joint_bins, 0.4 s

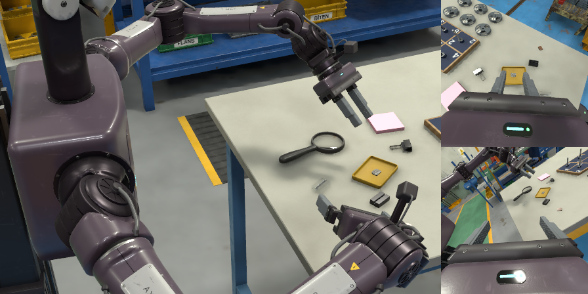R joints 54 65 -42 97 -64 46 -113, 504 -171 213, 5 94 -34, 91 -18 -36, 110. L joints 87 54 -84 77 -51 19 -114, 674 218 139, 44 -59 -68, -80 -59 0, 36. Torso joints 684. Camera 127 -1025 990, 14 81 -57, 98 -20 -4

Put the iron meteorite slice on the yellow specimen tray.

128 128 128 128 128 128 128 255 127 131 129 130 129 129 128 83 128
